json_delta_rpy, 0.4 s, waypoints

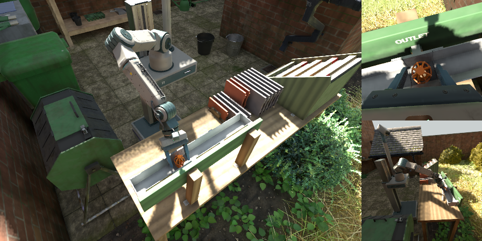R 680 -319 221, 56 -11 -82, -20 -98 -1, 69. Base. Camera 1015 -572 965, -52 40 -75, 60 80 1

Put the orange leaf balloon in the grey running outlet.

{"arm": {"position": {"x": -7.9, "y": 1.0, "z": 19.7}}}
